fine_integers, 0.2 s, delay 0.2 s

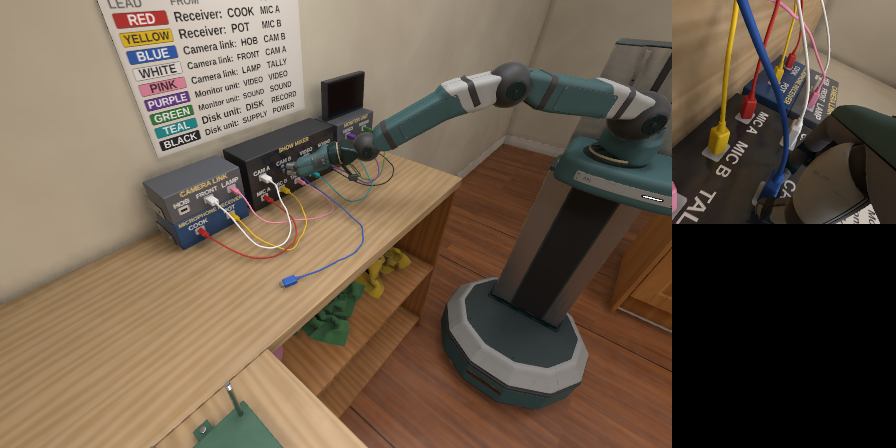R 603 -688 106, 3 -94 -33, 100 2 4, 9, tips 16 30 125, 15 63 125, 7 45 63. Base. Camera 1120 -32 540, -58 -53 -62, -67 74 0
60264,-68755,10582,14470,14407,-9869,945,1578,2966,12450,1533,6292,12535,686,4529,6268,0,0,0

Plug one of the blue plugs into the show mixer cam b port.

60215,-68846,10574,14472,14410,-9873,1717,1565,2412,12446,1540,6875,12525,685,4326,7030,2,0,8
